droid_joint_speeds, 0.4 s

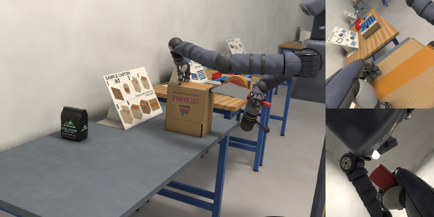R joints 50 7 -112 83 36 92 -14, 251 139 1036, -10 86 50, -30 -51 81, 0, tips 19 60 107, 20 40 77, 6 33 75, -8 29 72, -19 31 76. L joints 84 16 -69 44 -74 83 115, 660 82 1045, 0 0 -100, 1 100 0, 71, tips 14 -4 125, 21 -90 126, 4 -90 125, -12 -90 121, -27 -91 108. Torso joints 725. Base. Camera -58 1945 1446, 39 -88 -27, -90 -42 7

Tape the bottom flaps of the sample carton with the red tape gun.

[-0.09, -0.05, -0.02, -0.19, -0.06, 0.11, 0.03, 1.00, 0.000, 0.000, 0.000, 0.000, 0.000, 0.000, 0.000, 0.000, 0.000, 0.000, 0.000, 0.000, 0.000, 0.000, 0.000, 0.00, 0.00, 0.00, 0.00, 0.00, 0.00, 0.00, 0.26, 0.000, 0.000, 0.000, 0.000, 0.000, 0.000, 0.000, 0.000, 0.000, 0.000, 0.000, 0.000, 0.000, 0.000, 0.000, 0.000, 0.000, 0.000, 0.000]
